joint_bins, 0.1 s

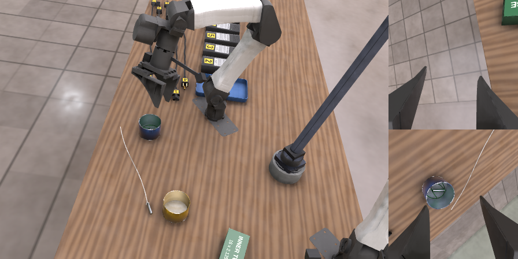R joints -21 -25 122 65 72 39, 272 -298 148, 39 18 -90, 75 51 43, 75. L joints -33 -29 136 47 64 88, 316 330 132, 56 -15 -81, -77 -46 -44, 75. Camera 667 360 849, -43 -54 -72, -84 52 11

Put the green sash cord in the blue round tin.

done
